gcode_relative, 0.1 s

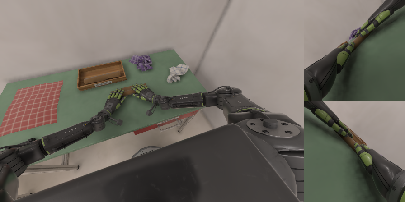R 497 -76 817, 42 24 -88, 76 44 48, 30, tips 55 104 74, 26 144 96, 5 153 102, -18 145 98, -40 123 85. L 492 80 818, 42 -23 -88, -76 44 -48, 30, tips 55 -104 75, 27 -144 96, 5 -153 103, -17 -144 97, -40 -123 85. Base. Head -18 58. Camera 87 -21 1432, 50 -16 -85, -31 -95 0

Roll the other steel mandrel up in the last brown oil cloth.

T1 G91 G1 X0.0 Y0.0 Z0.0 A0.0 B0.0 C0.0 S27.4
T1 M100 (middle) 0.0 0.0 -1.0
T2 G91 G1 X0.0 Y0.0 Z0.0 A0.0 B0.0 C0.0 S26.6
